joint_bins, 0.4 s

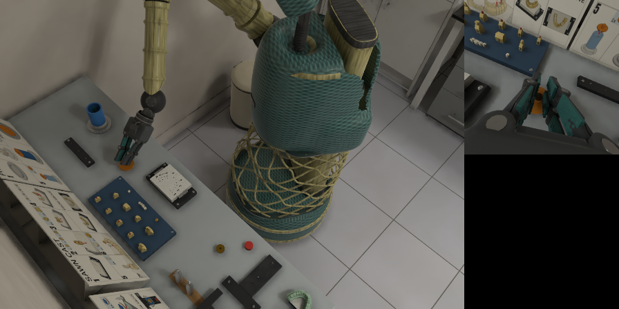R joints 137 9 43 118 37 24 114, 719 165 48, 60 49 -64, 63 -78 -1, 15. Torso joints 433. Base. Camera 606 1098 1361, -16 -54 -82, -97 25 3

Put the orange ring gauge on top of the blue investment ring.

153 125 118 128 149 115 128 20 127 128 128 128
